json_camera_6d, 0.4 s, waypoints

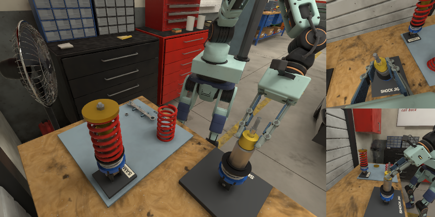R 231 71 439, -52 86 2, -71 -44 55, 37. Base. Camera 552, 5 -81 -59
{"arm": {"position": [0.231, 0.071, 0.439], "rotation": [-0.478, -0.269, -0.836, -0.712, -0.440, 0.548], "gripper": 0.037}, "base": [0.000, 0.000, 0.000]}

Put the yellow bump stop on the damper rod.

{"arm": {"position": [0.231, 0.073, 0.440], "rotation": [-0.484, -0.260, -0.835, -0.711, -0.440, 0.549], "gripper": 0.082}, "base": [0.000, 0.000, 0.000]}
